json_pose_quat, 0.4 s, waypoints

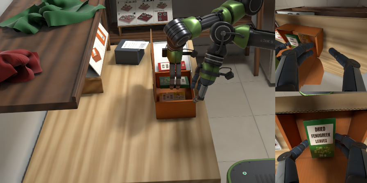R 479 9 89, 7 4 -100, -4 100 3, 65, tips 0 -40 145, 12 42 147, -12 42 147. L 409 179 134, 32 -34 -88, 12 94 -32, 40, tips 0 29 146, 12 -28 147, -12 -28 147. Base. Camera 525 1422 912, 6 -85 -52, -100 -2 -8
{"right": {"position": [0.479, 0.009, 0.089], "rotation": [0.035, -0.020, 0.999, 0.018], "gripper": 0.065, "thumb": [0.000, -0.040, 0.145], "index": [0.012, 0.042, 0.147], "middle": [-0.012, 0.042, 0.147]}, "left": {"position": [0.409, 0.179, 0.134], "rotation": [0.172, 0.030, 0.970, -0.171], "gripper": 0.040, "thumb": [0.000, 0.029, 0.146], "index": [0.012, -0.028, 0.147], "middle": [-0.012, -0.028, 0.147]}, "base": [0.000, 0.000, 0.000]}

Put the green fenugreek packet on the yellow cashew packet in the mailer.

{"right": {"position": [0.486, 0.018, 0.045], "rotation": [0.000, 0.008, 1.000, -0.004], "gripper": 0.050, "thumb": [0.000, -0.031, 0.144], "index": [0.012, 0.033, 0.146], "middle": [-0.012, 0.034, 0.146]}, "left": {"rotation": [0.171, 0.030, 0.970, -0.171], "index": [0.012, -0.028, 0.146]}}
